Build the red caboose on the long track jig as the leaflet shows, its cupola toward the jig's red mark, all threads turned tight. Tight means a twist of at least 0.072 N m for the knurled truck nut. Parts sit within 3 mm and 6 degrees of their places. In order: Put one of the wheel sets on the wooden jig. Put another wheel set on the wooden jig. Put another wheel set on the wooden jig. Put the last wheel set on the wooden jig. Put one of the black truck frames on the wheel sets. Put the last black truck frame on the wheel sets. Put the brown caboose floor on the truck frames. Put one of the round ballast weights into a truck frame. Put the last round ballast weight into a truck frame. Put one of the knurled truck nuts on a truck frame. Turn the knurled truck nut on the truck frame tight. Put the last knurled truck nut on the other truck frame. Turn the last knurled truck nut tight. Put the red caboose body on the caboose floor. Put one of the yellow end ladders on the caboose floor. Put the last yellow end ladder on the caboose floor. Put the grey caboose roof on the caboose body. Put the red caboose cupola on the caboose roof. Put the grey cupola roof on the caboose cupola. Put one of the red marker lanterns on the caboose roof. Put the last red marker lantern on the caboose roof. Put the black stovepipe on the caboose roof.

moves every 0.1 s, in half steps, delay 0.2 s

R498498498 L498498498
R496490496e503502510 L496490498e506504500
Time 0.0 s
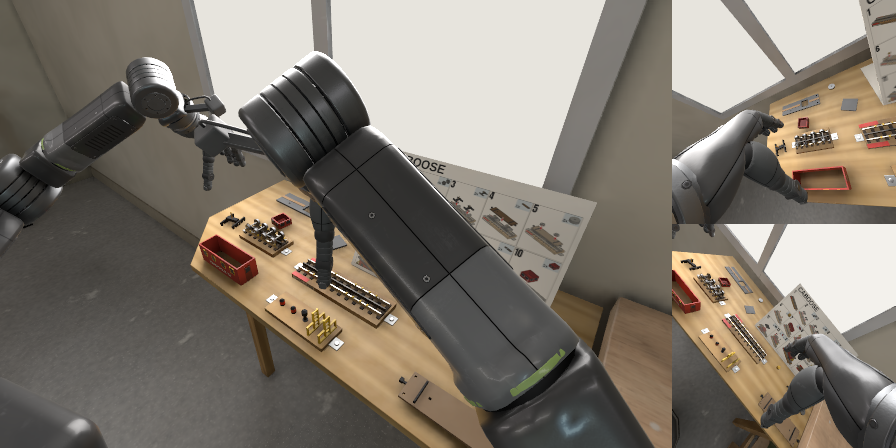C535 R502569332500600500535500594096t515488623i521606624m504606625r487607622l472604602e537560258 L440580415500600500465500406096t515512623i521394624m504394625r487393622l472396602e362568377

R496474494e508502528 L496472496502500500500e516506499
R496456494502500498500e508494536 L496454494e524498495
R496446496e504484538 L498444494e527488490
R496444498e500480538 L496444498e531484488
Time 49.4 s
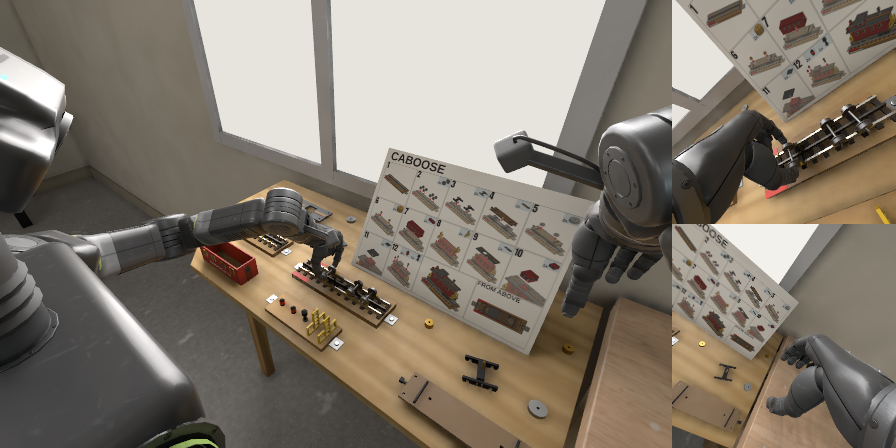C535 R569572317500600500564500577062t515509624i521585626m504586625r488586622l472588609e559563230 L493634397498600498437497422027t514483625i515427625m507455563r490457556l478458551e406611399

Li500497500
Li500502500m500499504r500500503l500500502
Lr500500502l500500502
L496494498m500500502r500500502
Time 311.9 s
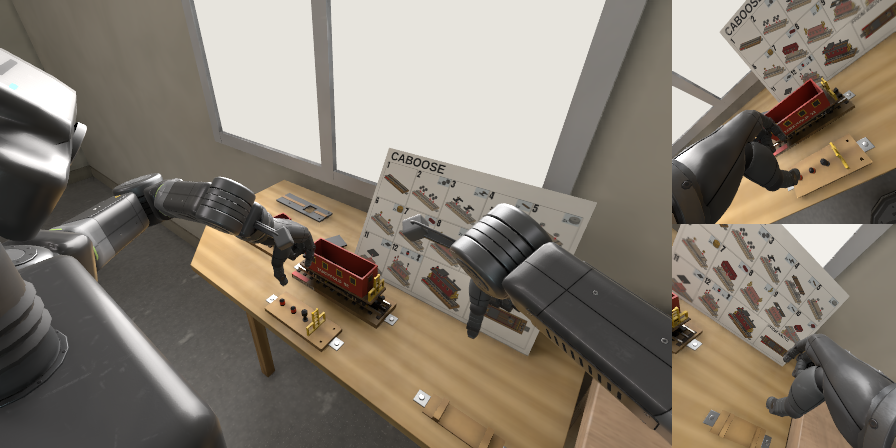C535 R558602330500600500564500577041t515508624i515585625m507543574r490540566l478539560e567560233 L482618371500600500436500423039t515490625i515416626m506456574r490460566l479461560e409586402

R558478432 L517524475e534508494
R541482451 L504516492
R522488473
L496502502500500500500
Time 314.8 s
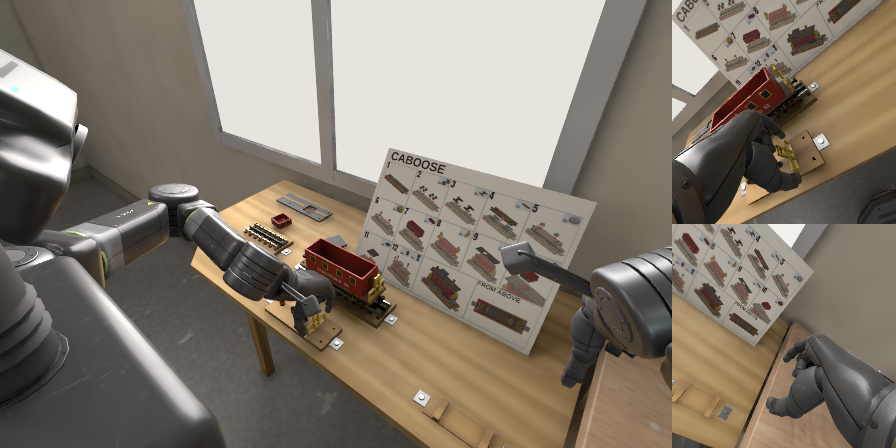C535 R574597312500600500564500577041t515508624i515585625m507543574r490540566l478539560e562565216 L488638363500600501435500424038t515490625i515416626m506456574r490460566l478461560e415594399

Lt500497500i500504500
Lt500497500i500505500
Lt500496500i500505500
Lt500498499i500503499
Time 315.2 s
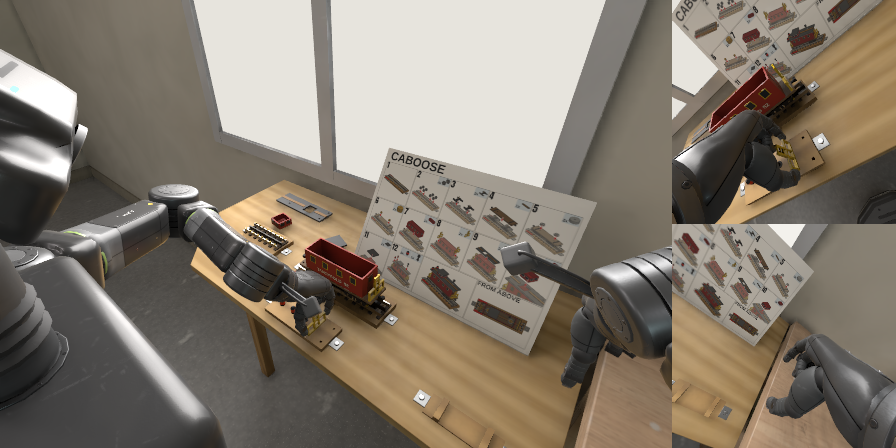C535 R574597312500600500564500577041t515508624i515585625m507543574r490540566l478539560e562565216 L488638363500600500435500424032t515486625i515422626m506456574r490460566l478461560e415594399

Lt500493499i500506499m500500497r500500498l501500498
Lr500500497
Lt501492499i501507499m500500497l501500497
Li501508499m500500497r500500497
Lm500500497r500500497l500500497
Lm500500497
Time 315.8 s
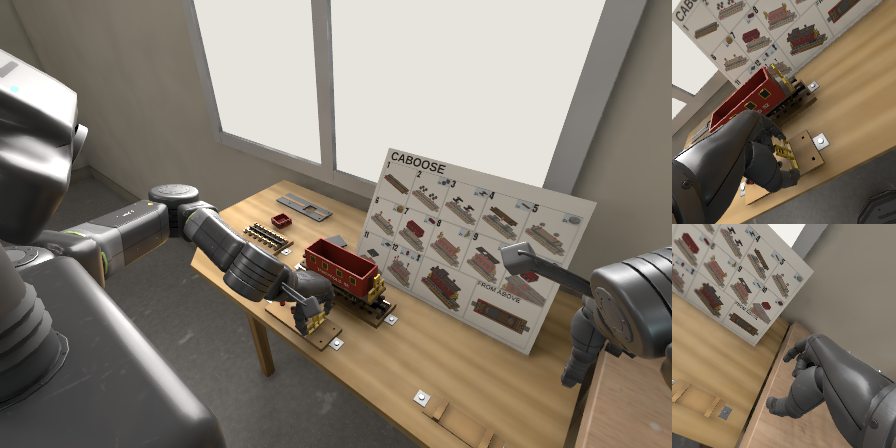C535 R574597312500600500564500577041t515508624i515585625m507543574r490540566l478539560e562565216 L488638363500600501435500424031t515485624i515423625m506456571r490460563l479461557e415594399

Lm500500497r500500497l500500498
Lm500500497l500499498
hold
Lm500499498r500499499
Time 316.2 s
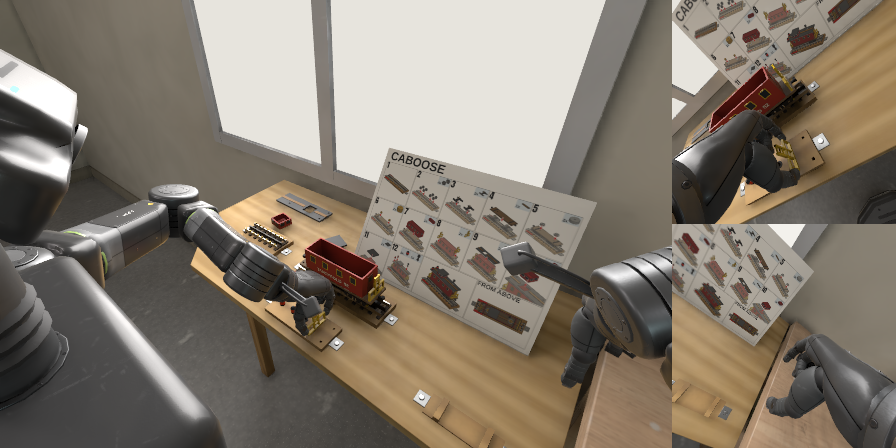C535 R574597312500600500564500577041t515508624i515585625m507543574r490540566l478539560e562565216 L488638363500600501435500424031t515485624i515423625m506456567r490460559l479461554e415594399

L498494500
L498488500r500499499l500499499
L498480500
L496474500
L496466500t500492499r499499499e502476504
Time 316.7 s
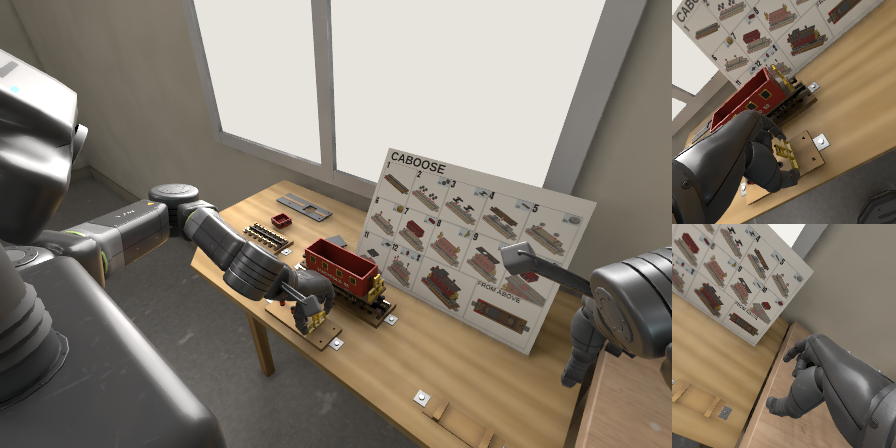C535 R574597312500600500564500577041t515508624i515585625m507543574r490540566l478539560e562565216 L488636363500600500435500424031t515485624i515423625m506455565r490459558l478459553e415593400

L498458502e504470506
L497442510
L495424524
L493408543
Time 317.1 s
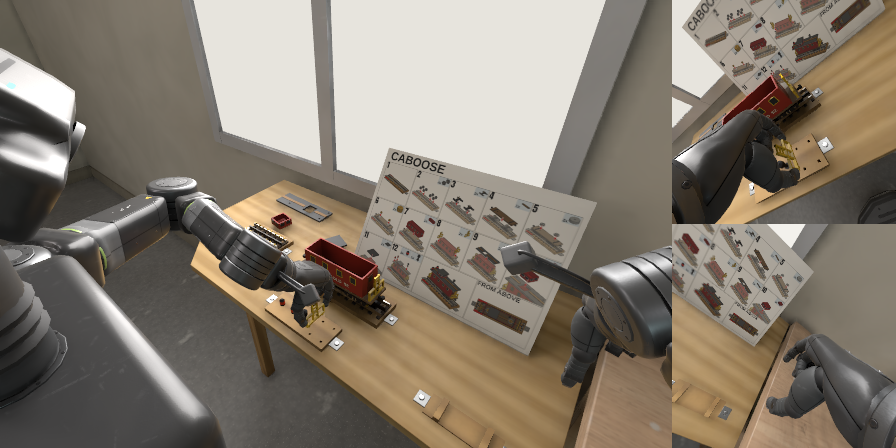C535 R574597312500600500564500577041t515508624i515585625m507543574r490540566l478539560e562565216 L487630363500600501435500424031t515485624i515423625m506455565r490458557l478459552e416589400

L489402555
L488402561e458444507
L490404565e458446505
L488408571
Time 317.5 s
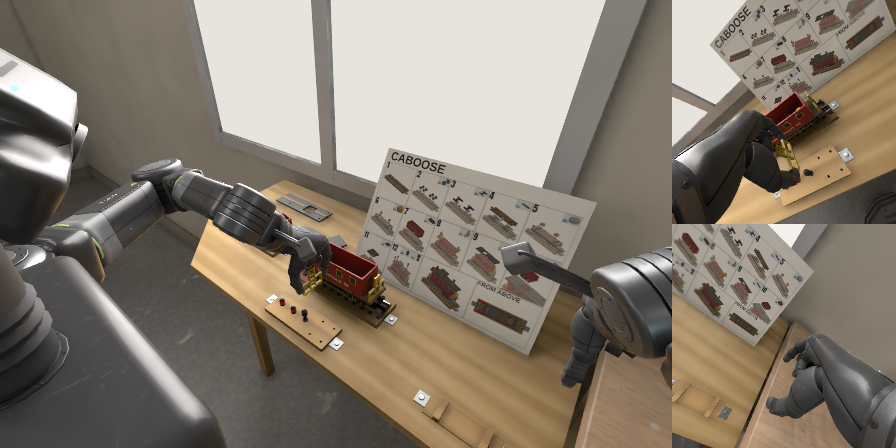C535 R574597312500600500564500577041t515508624i515585625m507543574r490540566l478539560e562565216 L486611372500600500435500424031t515485624i515423625m506455565r490458557l478459552e409577402

L487416577
L487432583
L485460587
L487502581502500500500
